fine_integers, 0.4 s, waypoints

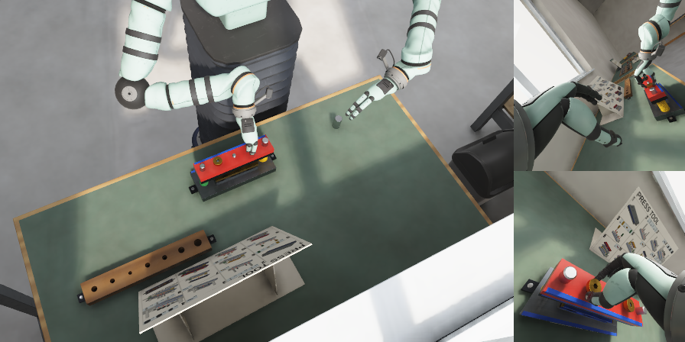R 377 -156 130, 0 0 -100, 95 -30 0, 13, tips 13 21 104, 13 55 105, 5 38 53. L 456 126 254, 0 -53 -85, -37 79 -49, 69, tips 13 2 105, 20 -80 105, 5 -81 105. Base. Camera 929 -455 1229, -38 23 -89, 44 90 4
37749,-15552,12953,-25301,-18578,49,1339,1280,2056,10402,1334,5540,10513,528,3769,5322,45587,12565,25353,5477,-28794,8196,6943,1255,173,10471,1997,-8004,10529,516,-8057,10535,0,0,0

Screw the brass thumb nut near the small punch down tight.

37843,-15465,12890,-20364,-23871,57,1792,1305,1693,10418,1305,5898,10515,529,3775,5319,45600,12551,25351,5477,-28797,8189,6933,1241,257,10493,1998,-8096,10535,513,-8040,10535,-3,7,2
